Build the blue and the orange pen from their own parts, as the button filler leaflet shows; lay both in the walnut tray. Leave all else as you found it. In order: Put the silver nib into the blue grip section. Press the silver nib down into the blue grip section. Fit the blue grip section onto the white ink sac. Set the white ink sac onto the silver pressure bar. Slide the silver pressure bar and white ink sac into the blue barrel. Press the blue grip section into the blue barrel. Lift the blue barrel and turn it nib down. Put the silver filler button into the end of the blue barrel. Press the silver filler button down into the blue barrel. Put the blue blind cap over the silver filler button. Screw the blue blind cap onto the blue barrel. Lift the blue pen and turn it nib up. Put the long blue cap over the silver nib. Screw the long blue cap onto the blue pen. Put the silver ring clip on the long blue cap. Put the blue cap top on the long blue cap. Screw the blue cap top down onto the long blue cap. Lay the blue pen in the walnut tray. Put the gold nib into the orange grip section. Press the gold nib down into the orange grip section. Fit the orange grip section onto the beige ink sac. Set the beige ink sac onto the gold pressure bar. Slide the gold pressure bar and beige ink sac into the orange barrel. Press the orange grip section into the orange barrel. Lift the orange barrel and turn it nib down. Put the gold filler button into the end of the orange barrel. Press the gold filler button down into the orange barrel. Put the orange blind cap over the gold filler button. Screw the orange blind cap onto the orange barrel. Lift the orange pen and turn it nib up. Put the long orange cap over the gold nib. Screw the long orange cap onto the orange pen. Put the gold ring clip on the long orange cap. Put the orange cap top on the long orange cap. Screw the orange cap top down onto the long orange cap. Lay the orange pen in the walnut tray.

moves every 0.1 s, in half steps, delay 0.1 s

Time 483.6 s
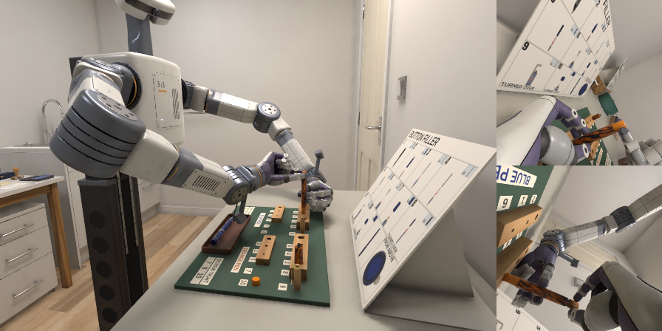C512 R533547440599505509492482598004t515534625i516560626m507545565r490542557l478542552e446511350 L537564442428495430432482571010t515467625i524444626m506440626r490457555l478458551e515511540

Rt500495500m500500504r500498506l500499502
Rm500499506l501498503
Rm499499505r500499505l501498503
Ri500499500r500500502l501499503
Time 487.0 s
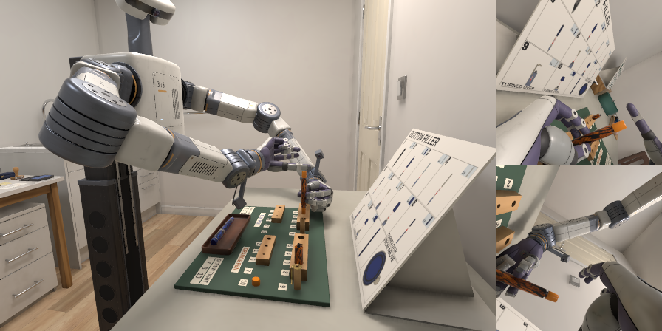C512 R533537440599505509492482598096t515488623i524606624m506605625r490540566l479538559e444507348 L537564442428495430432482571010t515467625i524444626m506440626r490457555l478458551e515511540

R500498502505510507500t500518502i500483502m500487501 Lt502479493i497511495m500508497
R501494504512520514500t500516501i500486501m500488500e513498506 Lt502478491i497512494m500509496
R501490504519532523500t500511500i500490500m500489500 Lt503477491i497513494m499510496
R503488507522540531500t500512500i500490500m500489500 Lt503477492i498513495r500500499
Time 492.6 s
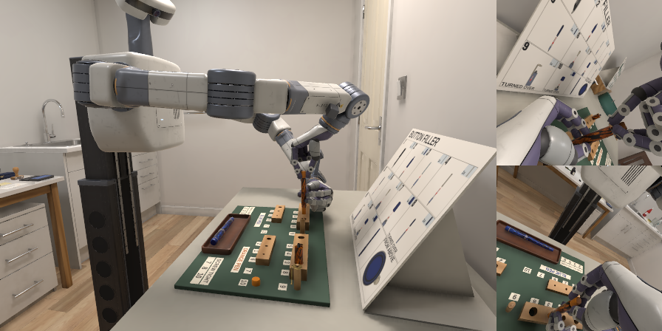C512 R536547441498600500416498555001t512538624i525557626m506552624r490540561l479540556e490496396 L537564442428495430432482571009t515467625i524445625m507441626r490457556l478458551e515511540

R498500498498608502500t505511497i497491497m500498499l500500498
R498500500500610502500t505512496r500501497l500500498
R500502502500608500500t505513496m500497499l500501498e437500408
R500500500498608500500i497490497r500501498l500501498
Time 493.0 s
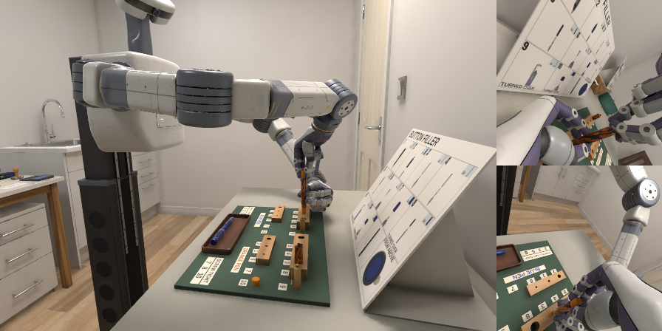C512 R536547441497600500487500599001t513538624i525556626m506552624r490540558l479540553e477498372 L537564442428495430432482571009t515467625i524445625m507441626r490457556l478458551e515511540

R498500500498608500500t506512496r500501498e449464434
R498500502500596500500i497490496r500501499l500501499
R498500502500584498500e474456470
R500500502500578500500r500502499l500501499e486452484
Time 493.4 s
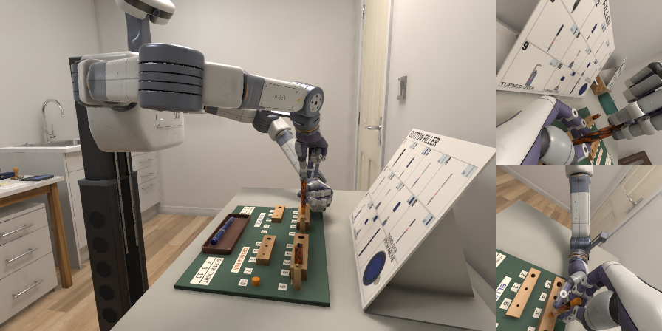C512 R536547441497600500548501588001t513538624i525556626m506552624r490541557l478541551e470492363 L537564442428495430432482571009t515467625i524445625m507441626r490457556l478458551e515511539

R500500502500574500500
R500500502498572502500e507468507
R500500500498574502500
R500500500498582500500
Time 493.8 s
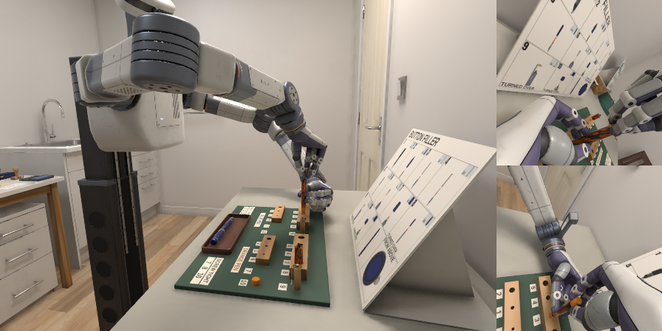C512 R535547441497600500586502551001t513538624i525556626m506552624r490543556l478542551e468484361 L537564442428495430432482571009t515467625i524445625m507441626r490457556l478458551e515511539

R500500500498590500500e530502531
R502500500498598502500
R502500502496606501500e557502569
R502500502496610501500
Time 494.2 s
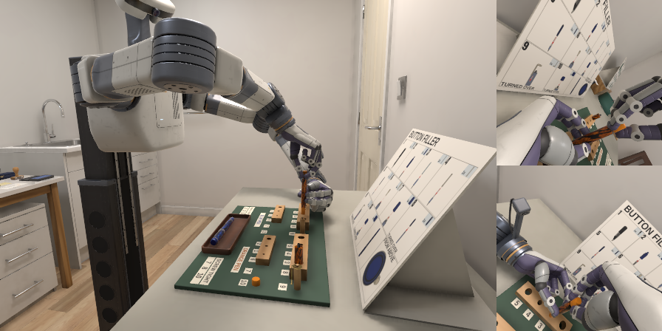C512 R536547441497600502597503478001t513538624i525557626m506552624r490543556l478542551e477484371 L537564442428495430432482571009t515467625i524445625m507441626r490457556l478458551e515511539

R502500500496606501500t506510497i497491497m500498499e553508580
R500500500496574501500t502504499i499496499m500499500
R500500500498532502500t500499500i500501500m500501500
R498500498t500498500i500503500m500503500
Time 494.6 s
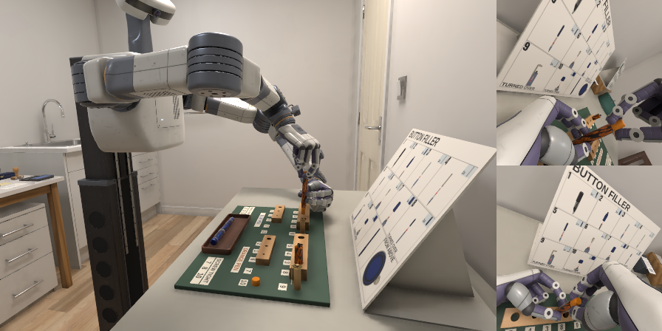C512 R536547441498600501574502433003t513537625i525557627m506552624r490543556l478542551e484485382 L537564442428495430432482571009t515467625i525445625m507441626r490457556l478458551e515511540

Rt500496500i500505500m500505500
Rt501493500i500508499m500510501r500499504l500499503
Rt502493500i499505499m500509501
Rt502497500r500498507l501498506
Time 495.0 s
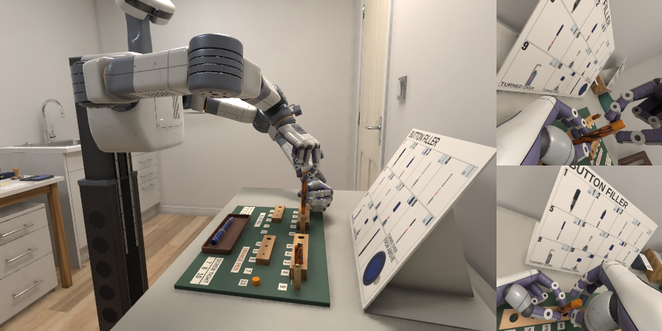C512 R536547441498600501573502432015t513532625i525563626m506560625r490542558l478541552e485485382 L537564442428495430432482571009t515467625i525445625m507441626r490457556l478458551e515511540

Ri499499500l500499503
Rm501500500r499501503l500500503
R500500500500498500500r500500502l500500502
R500500500500472500500r500500502
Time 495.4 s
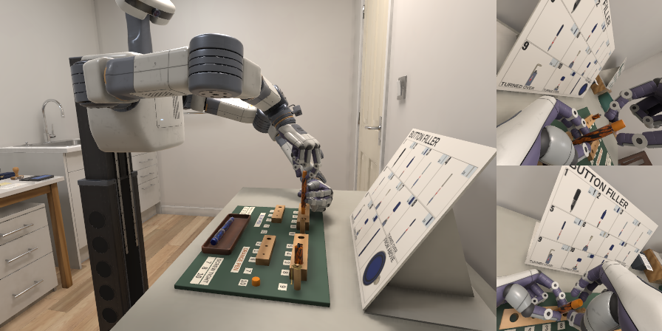C512 R536547441498600501573502432019t515530625i524563626m506563625r490542563l478540557e485485382 L537564442428495430432482571009t515467625i525445625m507441626r490457556l478458551e515511540

R500500500500436500500r500499503
R500500498502414498500r500499501l501500501e457488433
R498500498504410499500r500499501
R498500500504410499500
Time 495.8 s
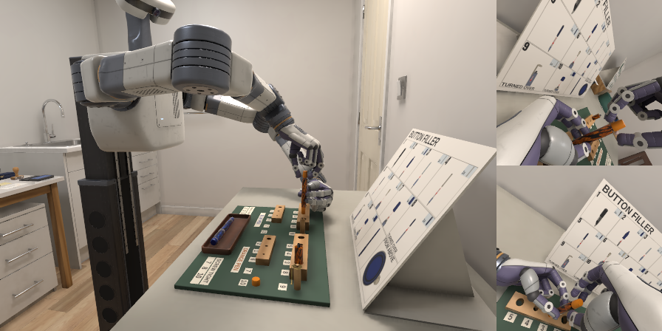C512 R536547441498600500596503472018t515530625i524563626m507563625r490540566l479540558e480484374 L537564442428495430432482571009t516467625i525445625m507441626r490457556l478458551e515511539

R500502502502410500500l500499501e455496447
R502500500502410498500
R500498500504412499500e470484471
R500498498504438499500
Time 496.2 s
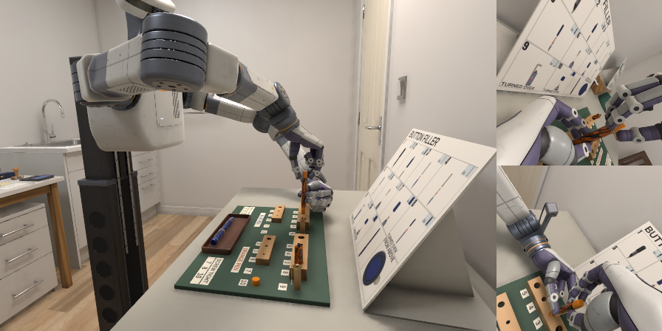C512 R536548441497600500593503535018t515530625i524563626m507563625r490540566l479539559e471483364 L537564442428495430432482571009t516467625i525445625m507441626r490457556l478458551e515511539

R502496500502472498500
hold
hold
R502500498501486504500
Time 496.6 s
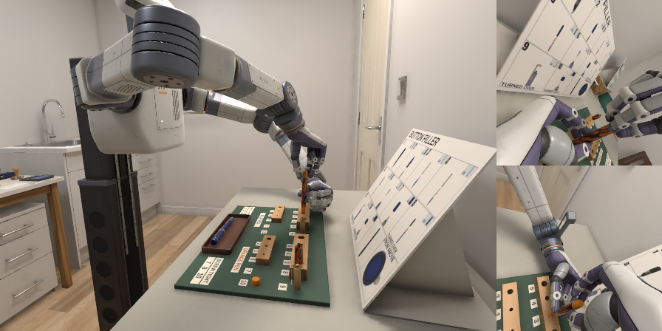C512 R536547441498600500584501554018t515530625i524563626m507563625r490540566l478539559e469481362 L537564442428495430432482571009t516467625i525445625m507441626r490457556l478458551e516511540

R506498499503468507500
R506498499503450505500
R502500500504436501500
R500500500504428499500
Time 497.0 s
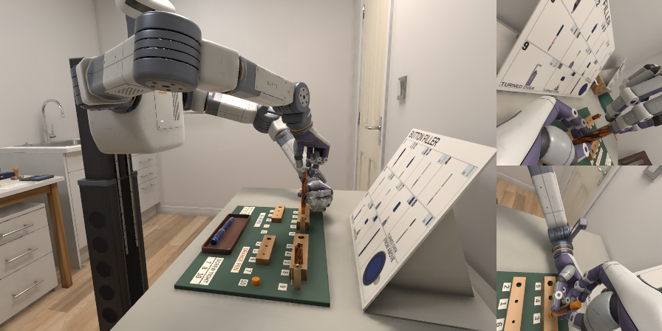C512 R536547441495600501567503574018t515530625i524563626m507563625r490540566l478539559e469483362 L537564442428495430432482571009t516467625i525445625m507441626r490457556l478458551e516511540

R500500500504418499500
R500500500504410499500
R502502500506404499500
R502502502506394499500
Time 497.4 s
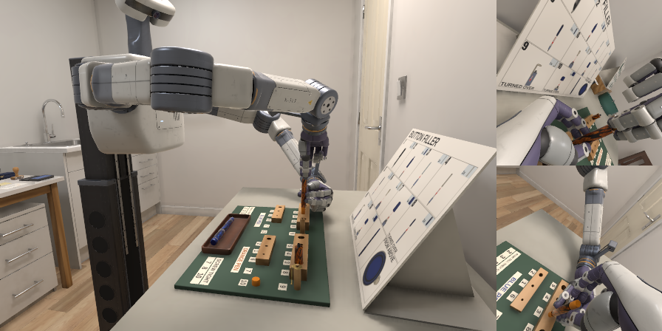C512 R536547441495600501513500599018t515530625i524563626m507563625r490540566l478539559e473493366 L537564442428495430432482571009t516467625i525445625m507441626r490457556l478458551e516511540

R500500502506388499500e561514592
R500500502505388497500
R500500500505388497500
R500500500504386499500e548484614
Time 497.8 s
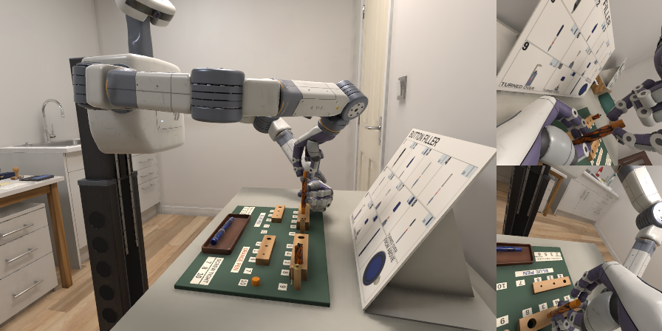C512 R536547441495600502430495571018t515530625i524563626m507563625r490540566l478539559e487497389 L537564442428495430432482571009t516467625i525445625m507441626r490457556l478458551e516511540

R500498500502412498500
R502498500498454498500
Lt503478492i496514494
hold
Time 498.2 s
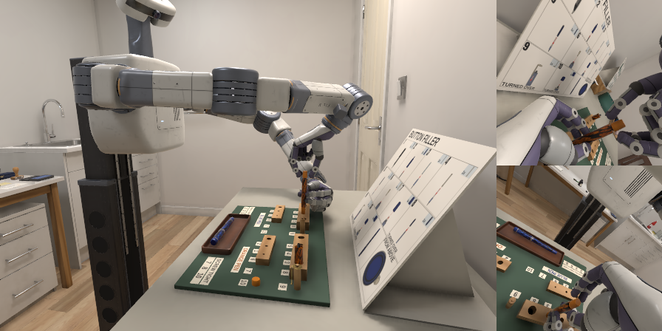C512 R536547441495600502408494538018t515530625i524563626m507563625r490540566l478539559e491495400 L537564442428495430432482571009t516467625i525445625m507441626r490457556l478458551e516511540

Rt500506500i500494500m500495500
R500500500
Rt500506500i500494500m500495500
Rt500506500i500494500m500495500
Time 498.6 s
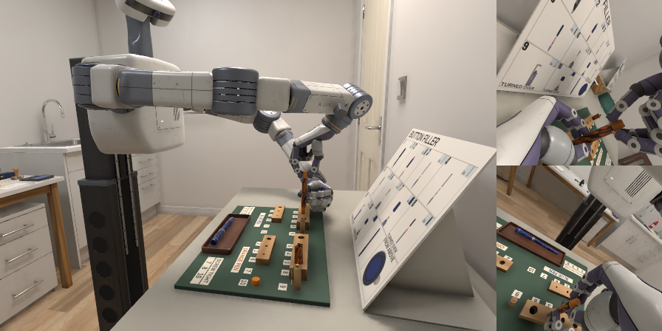C512 R536547441495600501408495538010t515534625i524559626m507559625r490540566l478539559e492495400 L537564442428495430432482571009t515467625i523444625m506441626r490457556l478458551e516511540

Rt500501499i500499499m500495500
Rm500495500
Rt500502499i499497499
Rt501508498i499493499m499499499r500500499
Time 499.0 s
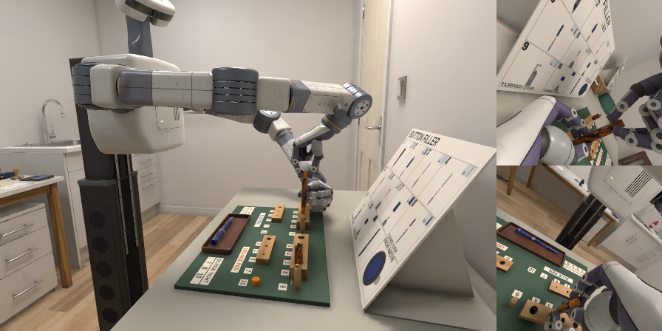C512 R536547441495600501408495538007t515535624i524558626m507554625r490540566l478539559e492495400 L537564442428495430432482571009t515467625i523444625m506441626r490457556l478458551e516511540

Rt501512497i499492498m499499498r500500497l501500498
hold
R500500500500524502500t502508498r500500497l501501497
R500500500498564502500i498493498r500500497
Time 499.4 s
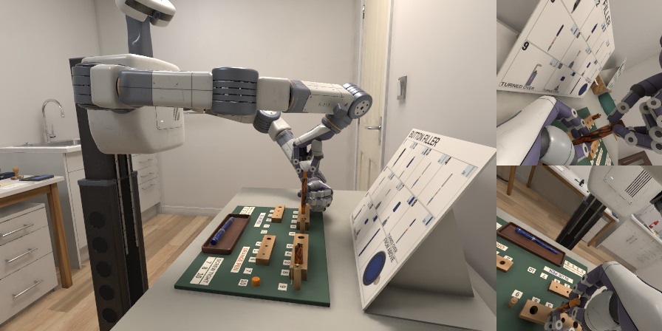C512 R536547441495600501408495540003t513537624i525557626m506552624r490540564l479539558e492495400 L537564442428495430432482571009t515467625i523444625m506441626r490457556l478458551e516511540

R500502498496594501500t503508498r500500497l500500498e465508408
R500500498494606501500t503509498i498492498m500499500r500500497l500500498
R498500498494608501500t504510497i498492497r500500497l500500498
R500500500496608501500t504511497i498491497m500498499l500501498e438498400
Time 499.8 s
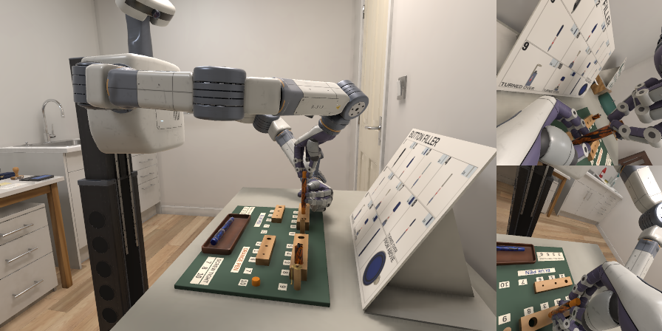C512 R536547441495600500453497588003t513537624i525557626m506553624r490540560l479539555e485496385 L537564442428495430432482571009t515467625i523444625m507441626r490457556l478458551e516511540

R500500502496606499500t505512496m500497498r500501498l500501498
R500500502496604499500r500501498l500501498e446470427
R500500502496598499500i497491497l500501498e455452445
R500500500498588500500m500498499r500501499e467444463
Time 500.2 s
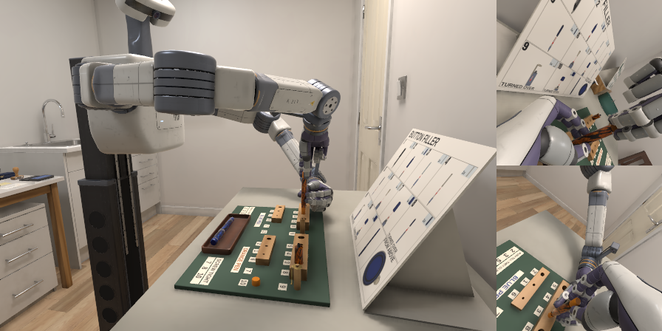C512 R536547441495600500527501596001t513538624i525557626m506552623r490541558l478541552e474493367 L537564442428495430432482571009t515467625i523445625m507441626r490457556l478458551e516511540

R498500502498578500500
R500500502498574502500
R500500502498572502500i497489496r499501499l500501499
R500500500498570502500e503488505 Li498513495m499510495
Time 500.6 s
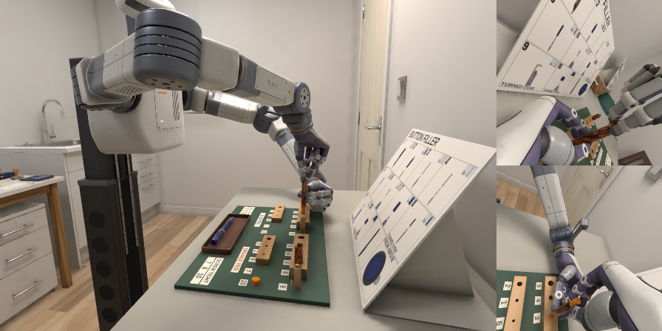C512 R536547441495600501574503567002t513538624i525557627m506552623r490541557l478541551e469482362 L537564442428495430432482571009t514467625i523445625m507441626r490457556l478458551e516511540

R500498500496576501500
R502500500496586501500
R502500500494594501500t506512496r500501500
R502500502494602501500
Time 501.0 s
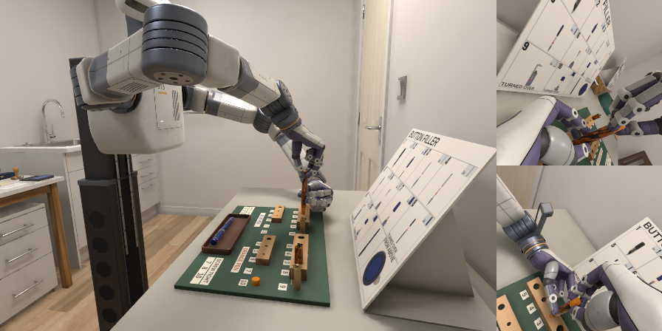C512 R536547441494600502599505516002t513538624i524557626m506552623r490542556l478542551e471480365 L537564442428495430432482571009t515467625i525445625m506441626r490457556l478458551e516511540

R502500500494606501500e556496575
R502500500494608501500
R502498500493596503500t504508498i498493498m500499500
R500498500495558503500t501502500i500498500m500499500
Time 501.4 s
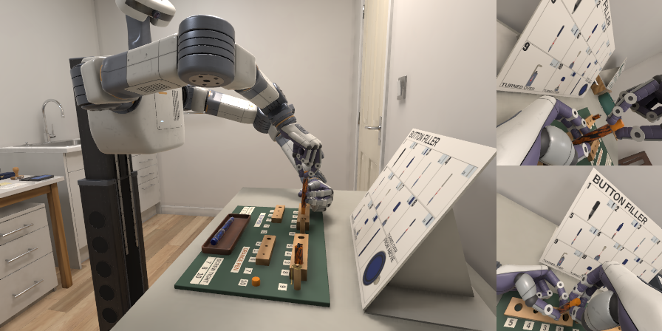C512 R536547441496600502583505445002t514537624i524557626m506551623r490543556l478542551e481480378 L537564442428495430432482571009t515467625i525445625m506441626r490457556l478458551e516511540

Rt500499500i500502500m500502500
Rt500497500i500504500m500504500
Rt501494499i499508499m500508500r500499501l500500501
Rt502494499i499507499m500511501r500497503l500498503
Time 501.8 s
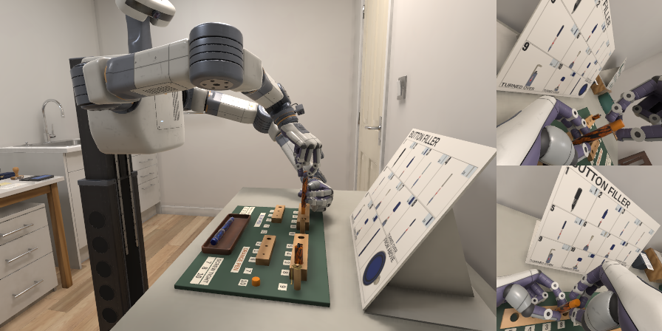C512 R536547441495600502573505432008t513534625i524560627m506554623r490543556l478542551e485481383 L537564442428495430432482571009t515467625i525445625m506441626r490457556l478458551e516511540

Rt502495499i500504499m500510502r500498507l501497504
Rt501499500i500500499m500504502l501499503
R500502500500490500500i500499500r500500503l501498503
R500502500502456498500r500500502l501498503e481490467
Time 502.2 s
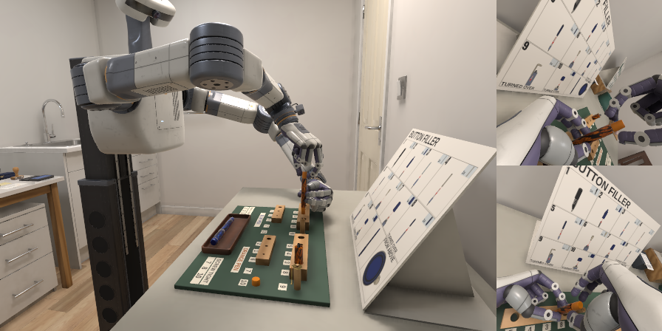C512 R536547441495600502574505433020t515529624i524564625m506564625r490540563l478540555e485481383 L537564442428495430432482571009t515467625i525445625m506442625r490457556l478458551e516511540

R500500498504426499500r500500502
R498498498504410499500r500500502l500500502
R498498500504408499500r500500502e455500437
R500500500506408499500
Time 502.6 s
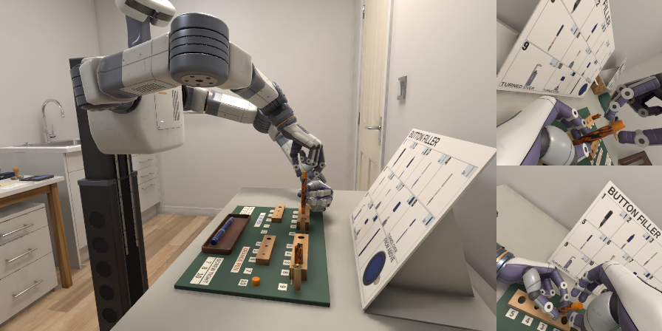C512 R536547441494600501597506478019t515530624i524564626m506563625r490540565l479538558e479480374 L537564442428495430432482571009t515467625i525445625m506442625r490457556l478458551e516511540

R500500500506410499500l500501501e459500452
R500500500506412499500
R500498500506422499500l500501501e477494476
R502498498504452499500
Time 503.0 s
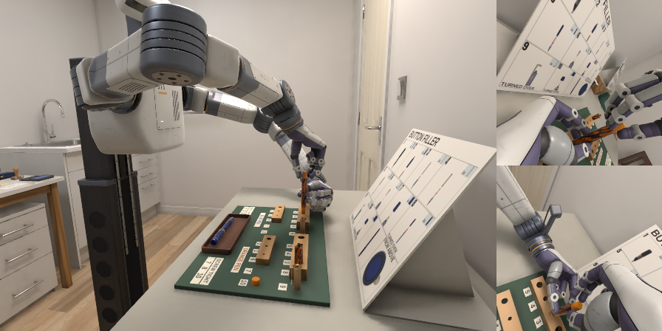C512 R536547441494600501591505541019t515530624i524564626m506563625r490540566l478539559e471480364 L537564442428495430432482571009t515467625i525445625m506442625r490457556l478458551e516511540

Li496514494m499509496
hold
hold
R498500500503486496500
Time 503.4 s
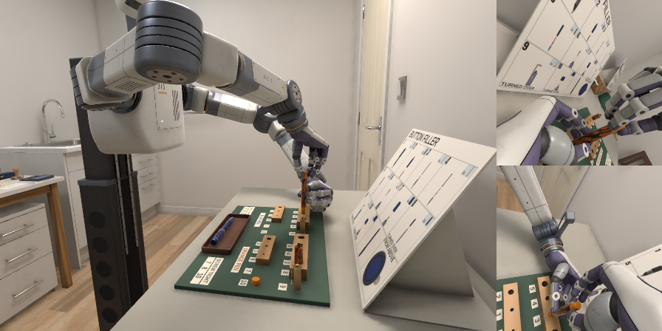C512 R536547441494600501584504554019t515530624i524564626m506563625r490540566l478539559e469480363 L537564442428495430432482571009t515467625i525445625m505442625r490457556l478458551e516511540

R496500497505470495500
R496502497505452497500
R498500498504438499500
R500500500504430499500
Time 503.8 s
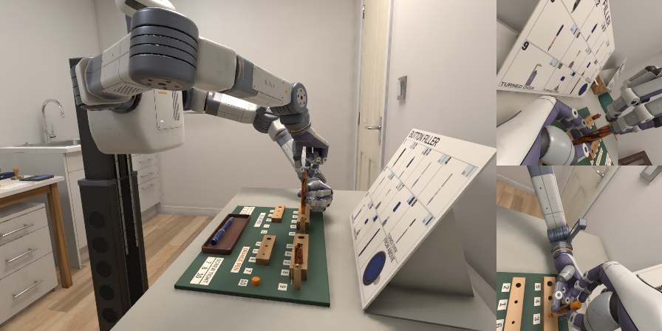C512 R536547441496600503563500578019t515530624i524564626m506563625r490540566l478539559e468484361 L537564442428495430432482571009t515467625i525445625m505442625r490457556l478458551e516511540

R502500500503422496500
R500500502503412496500
R500500502503402496500
R500502500505394497500
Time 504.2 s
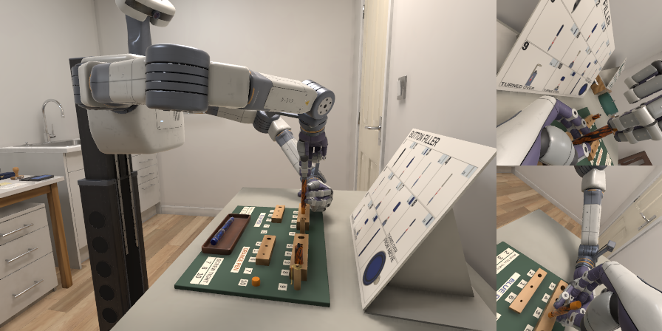C512 R536547441496600503515498599019t515530624i524564626m506563625r490540566l478539559e472492364 L537564442428495430432482571009t515467625i525445625m505442625r490457556l478458551e516511540

R502502500505388497500e560514586
R502500502503388496500
R500498502503386496500
R500500500503386496500e549488608
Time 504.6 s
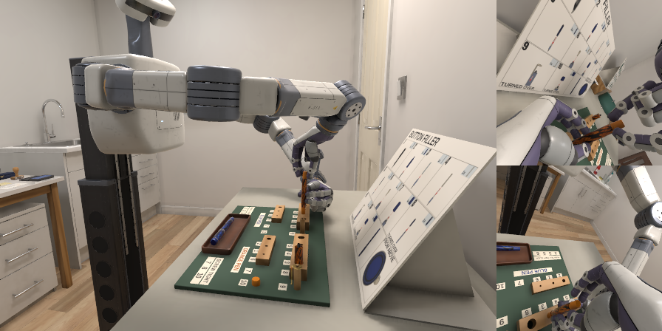C512 R536547441497600504440495580019t515530624i524564626m506563625r490540566l478539559e483496381 L537564442428495430432482571009t515467625i525445625m505442625r490457556l478458551e516511540

R500500498501406496500
R502498500498450498500
R500500498
hold
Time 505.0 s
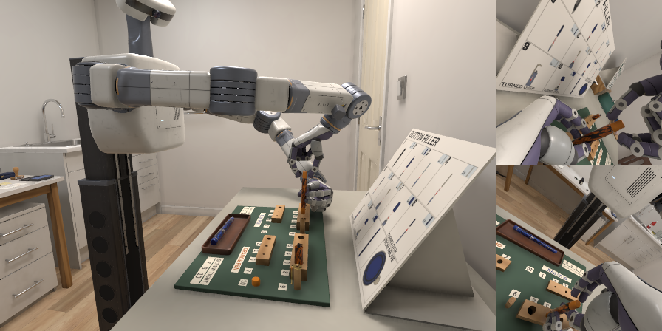C512 R536547441496600504408495538019t515530624i524564626m506563625r490540566l478539559e491495398 L537564442428495430432482571009t515467625i525445625m505441625r490457556l478458551e516511540

Rt500504500i500494500m500495500 Li496515493
hold
Rt500504500i500494500m500495500
Rt500504500i500494500m500495500
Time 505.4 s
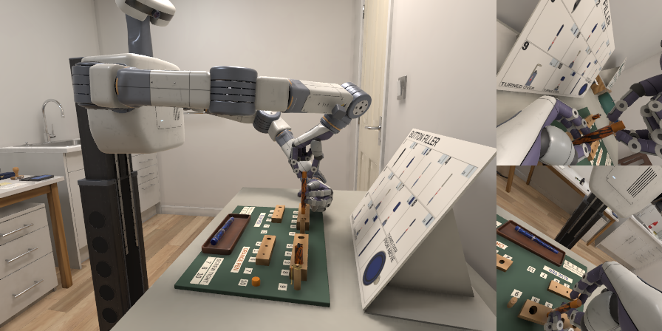C512 R536547441497600503408496538011t515533624i524559626m506559625r490540566l478539559e491495398 L537564442428495430432482571009t515467625i526445625m505442625r490457556l478458551e516511540

Rt500504500i500494500m500495500
Rt500502500i500493499m500497499
Rt500503499i499498499
Rt501508497i499498498m500497498r500500498l501500498
